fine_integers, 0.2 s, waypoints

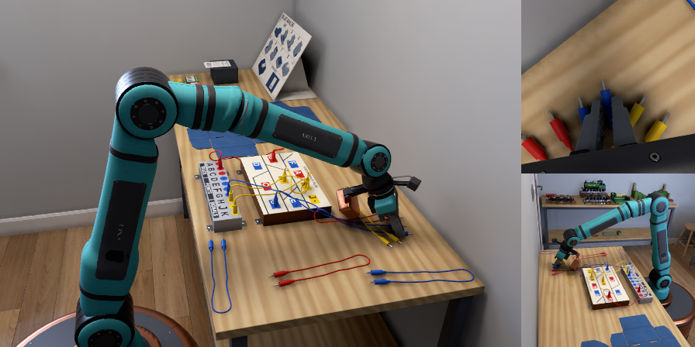R 805 -189 815, 36 -28 -89, -61 -79 0, 11. Camera 20 -981 1604, 37 78 -51, 90 -43 1
80514,-18923,81534,27587,-9361,6601,1069

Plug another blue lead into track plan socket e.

79955,-19879,83816,27583,-9348,6610,10
